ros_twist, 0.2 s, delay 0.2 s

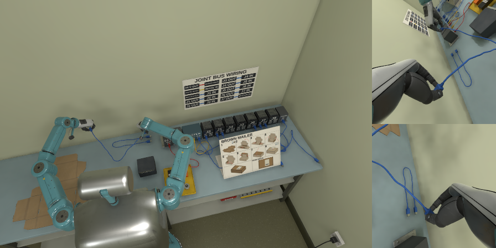R 626 -135 233, 15 -20 -97, 79 61 0, 3, tips 16 34 124, 16 59 125, 7 45 63. L 667 214 312, 31 12 -94, -35 94 0, 3, tips 16 -34 124, 16 -59 125, 6 -45 62. Base. Camera -391 -290 1492, 63 -8 -78, -19 -98 -5

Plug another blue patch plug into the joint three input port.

right_twist: {linear: {x: 0.000, y: 0.000, z: 0.000}, angular: {x: 0.00, y: 0.00, z: 0.00}}
right_gripper: {position: 0.000}
right_thumb: {thumb_x: 0.000, thumb_y: 0.000, thumb_z: 0.000}
right_index: {index_x: 0.000, index_y: 0.000, index_z: 0.000}
right_middle: {middle_x: 0.000, middle_y: 0.000, middle_z: 0.000}
left_twist: {linear: {x: 0.000, y: 0.000, z: 0.000}, angular: {x: 0.00, y: 0.00, z: 0.00}}
left_gripper: {position: 0.000}
left_thumb: {thumb_x: 0.000, thumb_y: 0.000, thumb_z: 0.000}
left_index: {index_x: 0.000, index_y: 0.000, index_z: 0.000}
left_middle: {middle_x: 0.000, middle_y: 0.000, middle_z: 0.000}
cmd_vel: {linear: {x: -0.005, y: -0.083}, angular: {z: 0.04}}
